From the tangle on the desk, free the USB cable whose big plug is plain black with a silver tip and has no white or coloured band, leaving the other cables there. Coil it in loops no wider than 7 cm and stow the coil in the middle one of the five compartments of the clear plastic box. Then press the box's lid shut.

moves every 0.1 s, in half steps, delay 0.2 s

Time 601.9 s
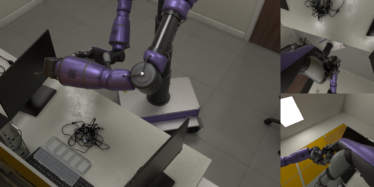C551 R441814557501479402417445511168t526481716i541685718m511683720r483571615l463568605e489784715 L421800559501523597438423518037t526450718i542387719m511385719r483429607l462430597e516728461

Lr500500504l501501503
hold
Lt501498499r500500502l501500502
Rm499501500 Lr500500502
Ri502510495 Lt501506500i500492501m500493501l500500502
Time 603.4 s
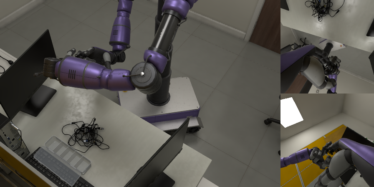C551 R441814557500478403417446513168t526481716i542687717m511683719r483571615l463568605e489784714 L421800558500523597438424518100t526481717i542355719m511355719r483430616l463431604e516728461

Ri501505497m499499500
Ri501504498
R503498501499500498500 L502496499
R504496500495498496500i502505497 L500492491495500503500
R508494498491498491500 L496488481491500505500
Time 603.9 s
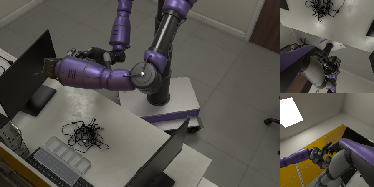C551 R441814557500477403416447513168t526481716i542686717m511683719r483571615l463568605e490784714 L421799558500523597438423518100t526481717i542355719m511355719r483430616l463431604e516728461

R512488498490496483500 L496490481490502506500
R515484498492494477500 L500494488491504508500
R513482502494492473500i501508496 L503498496493504508500
R511482508494492473500 L503500501494502510500
R511482508495492475500i501509496m499500501 L503502501494502510500
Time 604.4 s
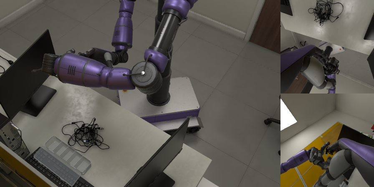C551 R443810557500470405408462512168t526481716i542684718m511683719r483571615l463568605e493785715 L420798555501530595444421526100t526481717i542355719m511355719r483430616l463431604e517725458

R512482505495492475500 L503502498496502509500e480500509
R510482506495492475500i501509496 L502502499496502509500
R507480508496492477500 L502502499496502509500
R505480509498490476500i502509496 L503502498496504509500
R505480509498490476500m500500499e484498532 L503500498496504509500
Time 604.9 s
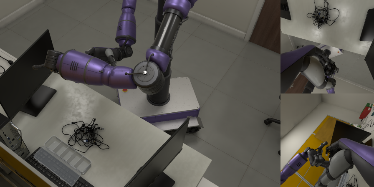C551 R445806558499466406401487506168t526481716i541685717m510683720r483571615l463568605e495788726 L420800554500534594452418530100t526481717i542355719m511355719r483430616l463431604e519723457

R505482509496490477500 L502502499498502508500
R503480510496490477500 L503502501498502508500
R500480509498490476500 L503502501499504510500
R499480510498490476500 L502502499499504510500
R499480510498490476500 L503502498498502508500
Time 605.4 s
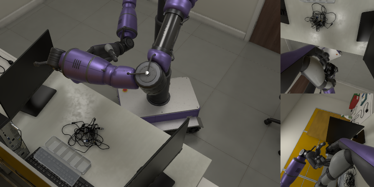C551 R445801560500464407401512496168t526481716i542686717m511683719r483571615l463568605e496788737 L420801554501536593460415534100t526481717i542355719m511355719r483430616l463431604e521722455

R496482509499492478500 L503502498499502510500
R496480509499492478500 L502502499499502510500
R496480509499490478500e480492522 L503504498499502510500
R493480508498490476500i501507497 L502504499499504510500
R489482509499490478500m500499501 L502504499500504509500
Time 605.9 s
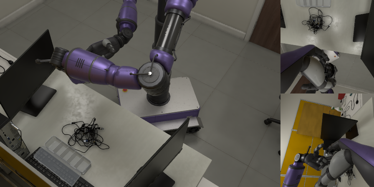C551 R444795562499463407408538486168t526481716i542686717m511683719r483571615l463568605e497788747 L420802553500538593470412536100t526481717i542355719m511355719r483430616l463431604e524722454

R491484508501490477500i501506497 L503502498500502509500
R489482509501490477500 L503502498500502509500
R491482508499490478500i501505497e467488514 L503502498499502510500
R488482507499490478500i501506497 L501504497499502510500
R482482505501490477500 L501504497500502509500
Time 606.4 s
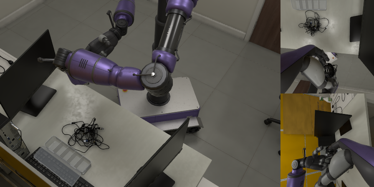C551 R440791564499463407422559477168t526481716i542685717m511683720r483571615l463568605e496787754 L420803553500538593480409537100t526481717i542355719m511355719r483430616l463431604e527721453

R482482505501490477500 L503504498500504509500
R481482504499488478500 L502502499499504510500
R482486505499488478500m500500499 L502502499499504510500
R481488504499488478500i501508496 L502502499500502509500
R480492505502488478500 L503504498500502509500
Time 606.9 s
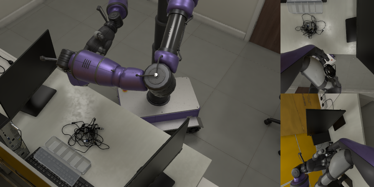C551 R436788565498462407439574471168t526481716i542685718m511683720r483571615l463568605e477778759 L420805553501538593488408538100t526481717i542355719m511355719r483430616l463431604e530721452

R479488503502486478500 L505504497499502507500
R479490503501486477500i501508496m499500500e400434501 L503502498499502510500
R476494502501488477500e402430497 L502502499499504510500
R476496502502488478500e405426494 L502502499500504509500
R476496502502486478500i501508496e411424492 L503504498500502509500
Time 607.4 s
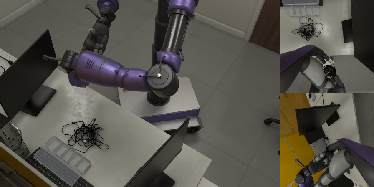C551 R430786566498462408465587465168t526481716i542685717m511683719r483571615l463568605e456765762 L420806552501538593499407538100t526481717i542355719m511355719r483430616l463431604e533721451

R473498501501486477500m500500501e418426489 L503506498500502509500
R473498501502488476500 L503504498500502509500
R475500500503488477500i502508496 L502502499500502509500
R477500499503488477500 L503502498499504510500
R477502499502486478500 L503504498499504510500
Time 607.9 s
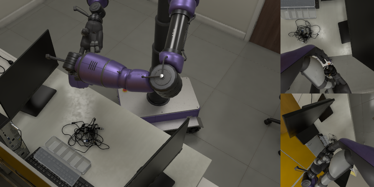C551 R423786567498462408490592462168t526481716i542686717m511684720r483571615l463568605e440750762 L420807552500537593508407537100t526481717i542355719m511355719r483430616l463431604e536721450

R475504500503488477500 L502502499500502509500
R474504499503488477500i501508496e471470477 L503502498500502509500
R477502497503490480500e485486477 L502502499499502507500
R485508497502492483500e493496479 L503502498498502505500
R491502500501496490500m499499499e497502483 L503500501500500504500
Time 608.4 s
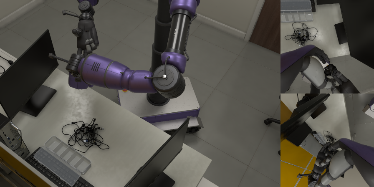C551 R416787566500462407515592463168t526481716i542686717m511684720r483571615l463568605e433742760 L420808551501538593516408537100t526481717i542355719m511355719r483430616l463431604e539721450

Re499506487
R503498501
Ri501507497
hold
L502500499
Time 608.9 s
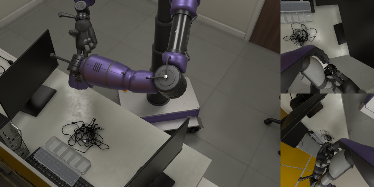C551 R415787566500463407518591463168t526481716i542687717m511683719r483571615l463568605e432741759 L420808551500537593517409537100t526481717i542355719m511355719r483430616l463431604e540721449

Rm499500501
Ri501505497 L503502498
Ri501504498
hold
Rm500499500
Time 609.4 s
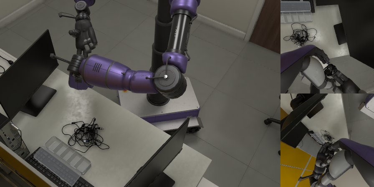C551 R415787566500463407518591463168t526481716i542685717m511684719r483571615l463568605e432741759 L420809551500537593517409537100t526481717i542355719m511355719r483430616l463431604e540721449

L503498501
Rm500499500
hold
R503498496501500502500 L502500499497500499500t500491500i500509500m500508500
R500498491503500501500 L499502498495498498500t500487500i500512500m500512500
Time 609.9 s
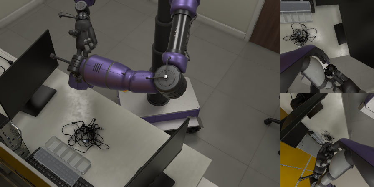C551 R415787566500463407518591463168t526481716i542685718m511683719r483571615l463568605e432741759 L420809551500538593517409537099t526481717i542355719m511355719r483430616l463431604e540721449

R497496486505500502500i501508496 L497502499492498498500t500488500i500512500m500512500
R494496485508500502500 L497504499491498496500t500490500i500511500m500512500
R492496486508500502500 L495504498491496496500t500492500i500505500m500504500
R494496485507500501500 L496506497491496496500t500499500i500504500m500504500
R496496484508500502500e476468465 L496506497492498498500t500498500i500502500m500502500
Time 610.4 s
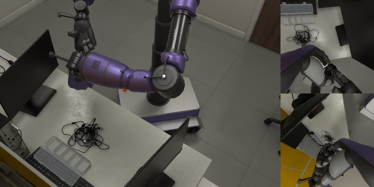C551 R413787562500467406516593468168t526481716i542685717m511683719r483571615l463568605e427735755 L418811550499544590513411544066t526464718i542372719m511372719r483430616l463431604e537721450

R495496482510500501500e473462460 L495506496494498497500t501500500i500501500m500501500
R491496480510500501500e468452456 L493504495494496497500t501492499i499503499m500503499r500499496l500500497
R492496477510500501500e468450451 L493504495494496497500t500499500i500501500m501500500r499500500l500501500
R493496479513500502500e470448450 L494506497494498497500t500494499i500503500m500503500r500500498l500500498
R494496481513500502500e471444448 L493506495496498497500t499502501i500498501m500499501r500500502l500500502
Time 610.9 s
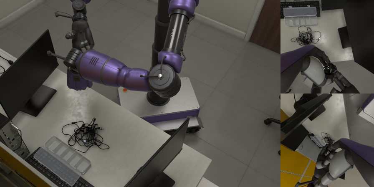C551 R411787557500474403515595474168t526481716i542685717m511683719r483571615l463568605e419724747 L416813549498550587509414550060t527461717i541375719m511374719r483430614l463432603e534722451

R493496479513500502500e473442444 L492504493t500501500i500499500
R492496477513500502500 L491506489
R494496476513500502500 L490504487504500500500l501500500
R492496477513500502500i501508496 L492504486507498501500
R494496485 L493502488506498503500
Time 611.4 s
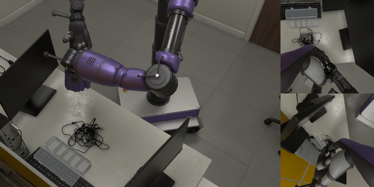C551 R408788551500483401513598483168t526481716i542685717m511683719r483571615l463568605e412707735 L413815546498549587507413549062t526462717i541374719m511374719r483430615l463432604e531723452

R499496494505500502500
R504498500
hold
hold
Rm500500499
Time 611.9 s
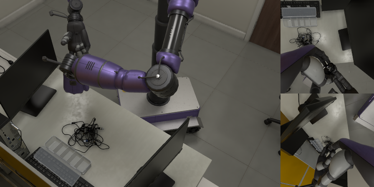C551 R407788550500486401512598486168t526481716i542686717m511683719r483571615l463568605e410700729 L412815545497547588508412547062t526462717i541374719m511374719r483430615l463432604e532723452

hold
R505496497 L504498503
Ri500508496
hold
Rm500500501 L503498498
